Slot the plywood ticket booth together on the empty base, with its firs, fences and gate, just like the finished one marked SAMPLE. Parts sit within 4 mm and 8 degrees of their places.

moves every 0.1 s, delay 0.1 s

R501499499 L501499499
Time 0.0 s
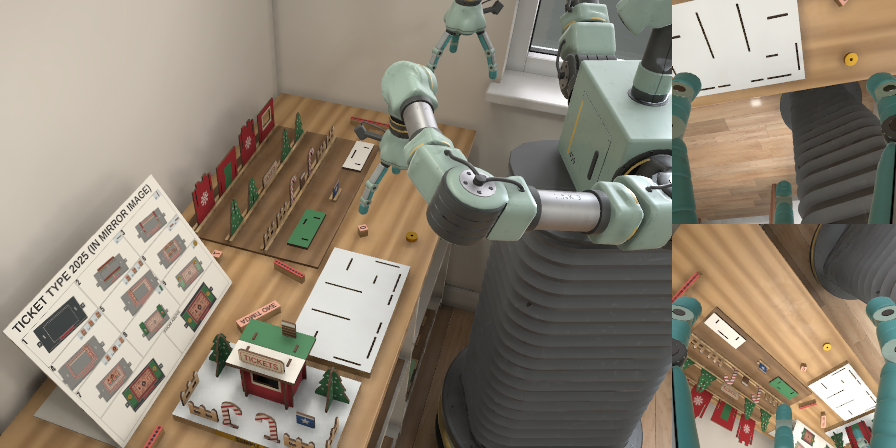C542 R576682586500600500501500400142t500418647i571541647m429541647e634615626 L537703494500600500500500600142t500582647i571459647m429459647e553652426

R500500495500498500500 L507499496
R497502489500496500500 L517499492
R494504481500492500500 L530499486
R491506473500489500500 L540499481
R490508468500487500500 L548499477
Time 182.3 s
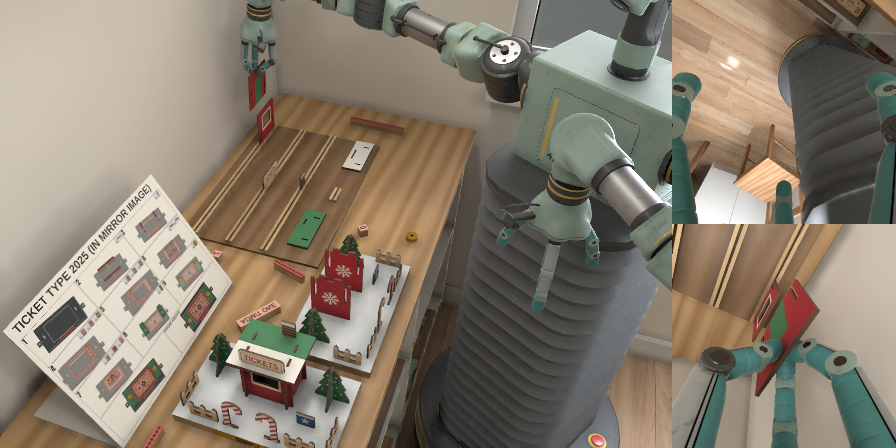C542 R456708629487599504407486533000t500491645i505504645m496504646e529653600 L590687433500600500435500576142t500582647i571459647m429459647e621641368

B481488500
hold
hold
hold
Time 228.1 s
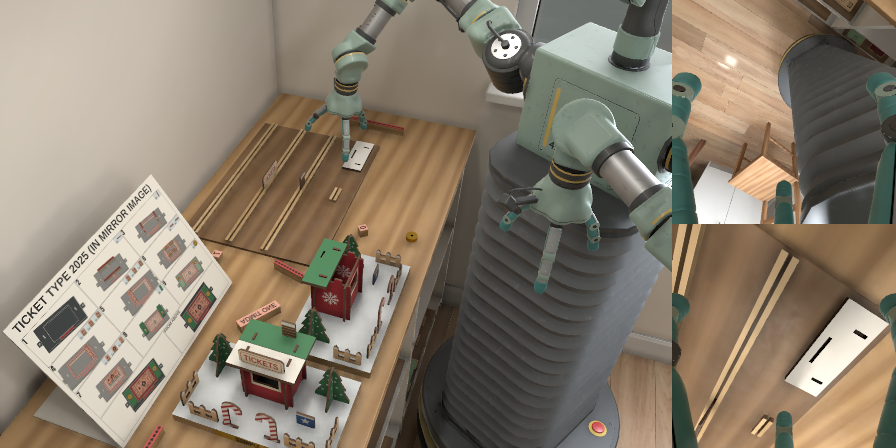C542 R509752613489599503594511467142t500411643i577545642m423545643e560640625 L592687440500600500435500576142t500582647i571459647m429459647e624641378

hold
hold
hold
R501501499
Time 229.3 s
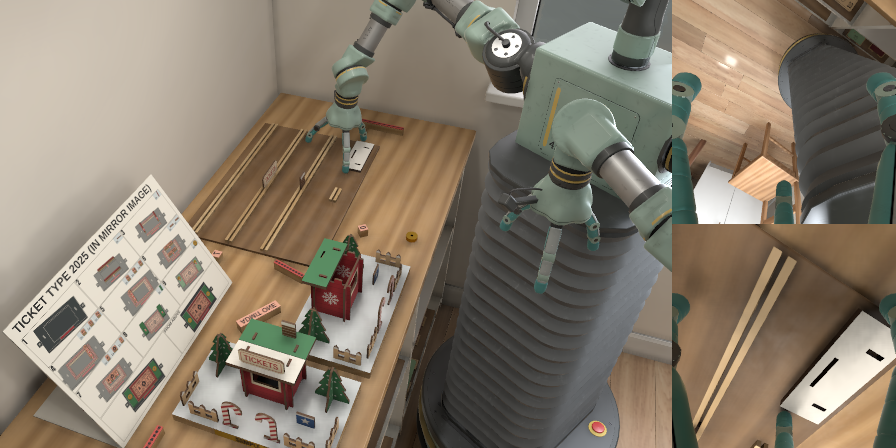C542 R509761613489599504594512467142t500411643i577545642m423545643e555645624 L592687440500600500435500576142t500582647i571459647m429459647e624641378

Rt500504502i497498502m504497503
Rt500511504i490494505m510494504
Ri490494504m506497503
Rm504498502
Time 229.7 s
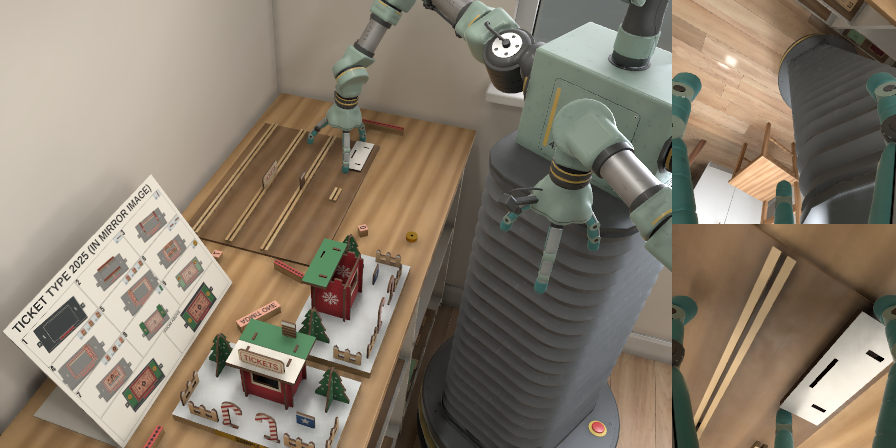C542 R509761613489599503594512467142t500418646i573542645m427542645e555645623 L592687440500600500435500576142t500582647i571459647m429459647e624640378

Rm504497501
Rt500495499i492495504m510495504
Rt500508502i475486506m527485507
R501499500501500501500t500523504i457476504m544475505
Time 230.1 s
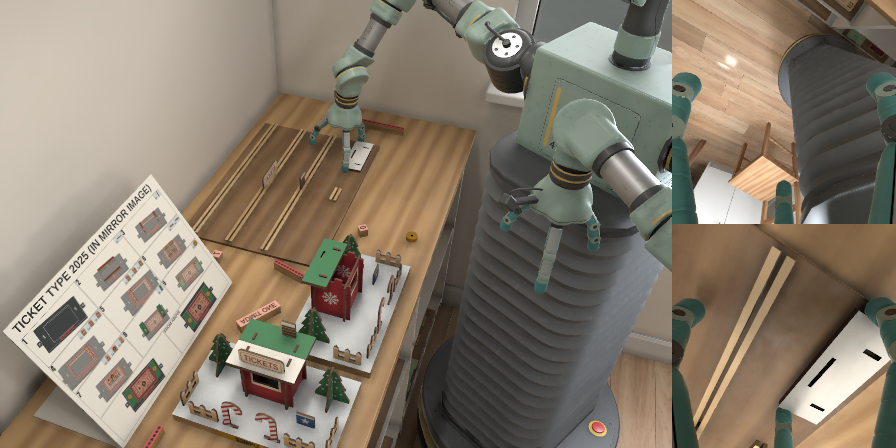C542 R509760613489599503594511467142t500420646i570539646m429541646e555645623 L592687440500600500435500576142t500582647i571459647m429459647e623640378

R500500500t500526504i453475502m547474503
Rt500514502i457481502m542480503
R498501500501500501500t500482496i499511499m501506499
Ri499515498m501509498
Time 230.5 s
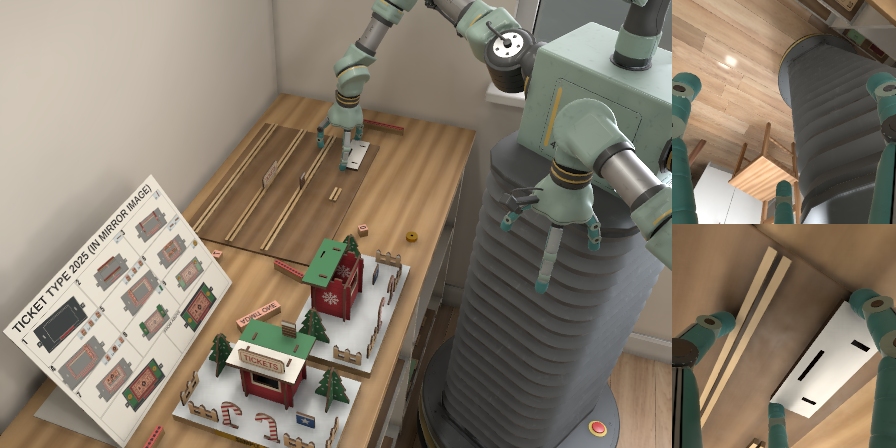C542 R510760613489599503594511468120t500444651i569526648m431530648e555644624 L592687440500600500435500576142t500582647i571459647m429459647e623640378

Rt500483496i499515498m501509498
Ri497508499m503507500
Ri496505500m505506501
Ri495503501m506506501
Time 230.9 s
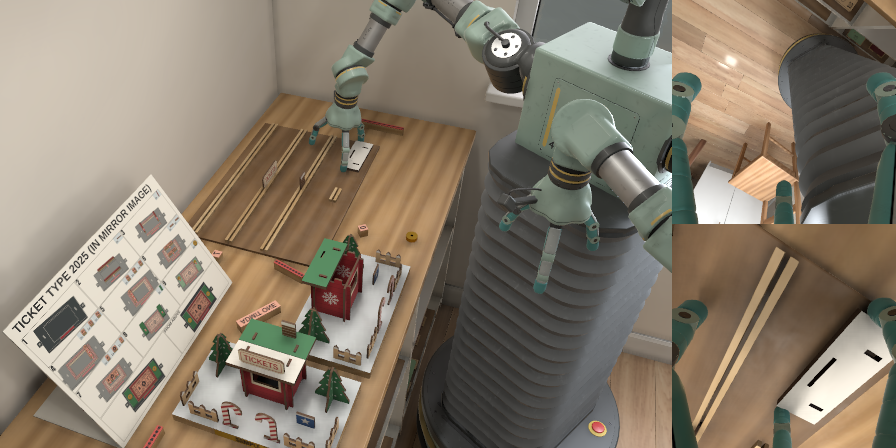C542 R509760613489599504594512468142t500423647i571542645m429539645e555645624 L592687440500600500435500576142t500582647i571459647m429459647e623641378

Ri494501501m507503501
Ri494499502m507501502
Ri493497502m508499502
R501498500i493496503m509498503
R501489500i492496503m509497503
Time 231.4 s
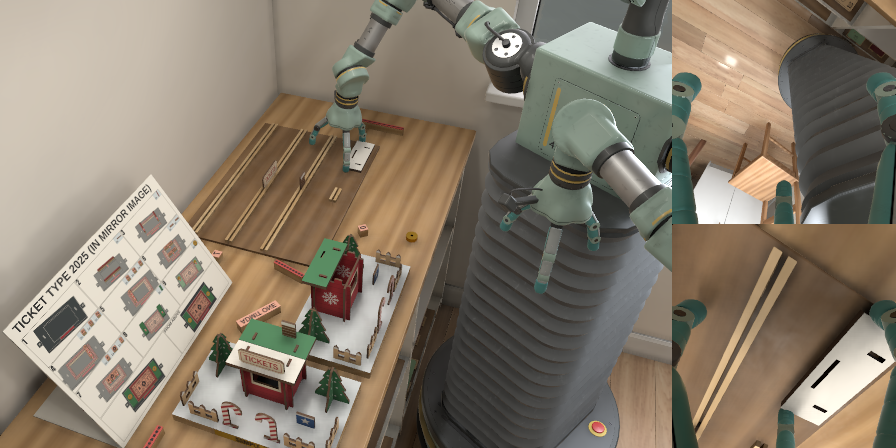C542 R509760613488599504594512467142t500422646i570543644m430543645e555645624 L592687440500600500435500576142t500582647i571459647m429459647e624640378

R501478498i491495503m510496503
R502465489500498500500i491496503m510496503
R503458476500494500500i490496504m510496504
R504460462500485500500i489496504m510496504e510483501
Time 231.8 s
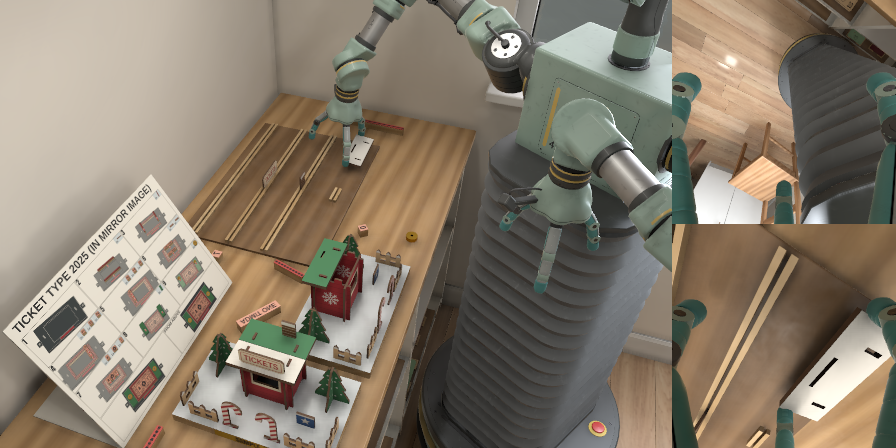C542 R509754612488599504594512468142t500422646i570540645m431541645e557642624 L592687440500600500435500576142t500582647i571459647m429459647e624641378

R504465452500475500500m511496504
R505473447500467500500i488497504
R505478445500463500500m512496503
R506482445500463500500i487498504
